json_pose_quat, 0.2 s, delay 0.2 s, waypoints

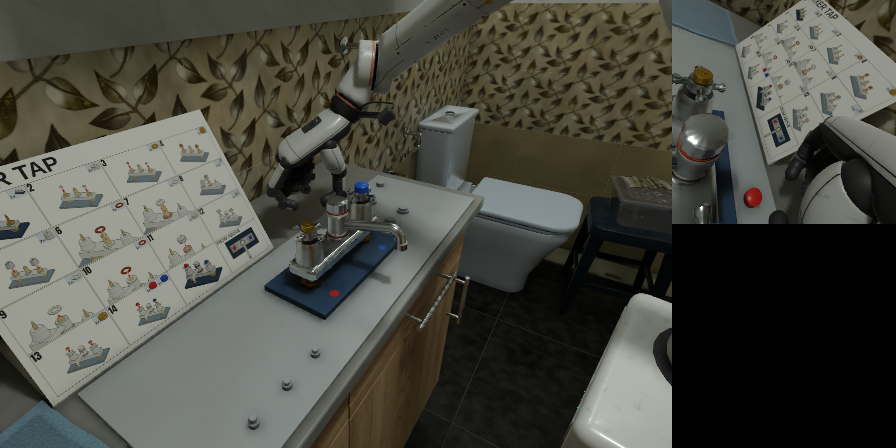R 714 59 76, 1 0 -100, 53 85 1, 25, tips 24 34 154, 24 99 156, 9 62 105, -14 57 94, -30 56 84. Base. Camera 192 515 453, 60 -61 -52, -72 -69 -2
{"arm": {"position": [0.714, 0.059, 0.076], "rotation": [0.006, 0.274, 0.962, 0.001], "gripper": 0.025, "thumb": [0.024, 0.034, 0.154], "index": [0.024, 0.099, 0.156], "middle": [0.009, 0.062, 0.105], "ring": [-0.014, 0.057, 0.094], "little": [-0.030, 0.056, 0.084]}, "base": [0.000, 0.000, 0.000]}

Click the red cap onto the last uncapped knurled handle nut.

{"arm": {"position": [0.709, 0.075, 0.032], "rotation": [0.004, 0.127, 0.992, 0.004], "middle": [0.008, 0.062, 0.105]}}
